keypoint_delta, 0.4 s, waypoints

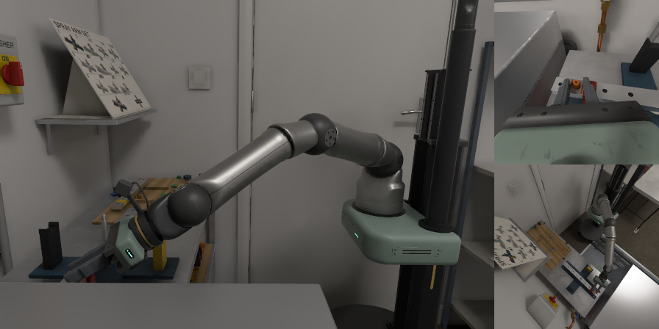R -291 320 546, -85 47 -24, -27 0 96, 24. Base. Camera 403, 0 23 97, 100 -1 0

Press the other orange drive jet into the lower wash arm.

R500493500500501500501501500 B500499500
